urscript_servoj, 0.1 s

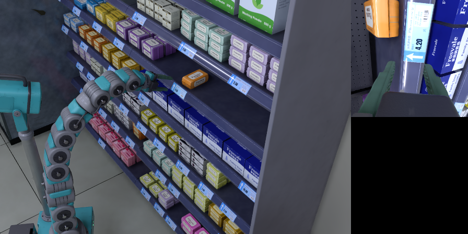R joints -17 2 -4 12 22 22 83, 549 313 1083, 71 51 -48, -43 -24 -87, 44. Torso joints 203. Camera 423 -1173 2080, 8 78 -62, 99 -11 -1
servoj([-0.2937, 0.0312, -0.0702, 0.2060, 0.3778, 0.3890, 1.4466])
rq_move(116)
set_torso([0.203])

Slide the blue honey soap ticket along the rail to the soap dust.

servoj([-0.3074, 0.0321, -0.0830, 0.2135, 0.3898, 0.3768, 1.4551])
rq_move(243)
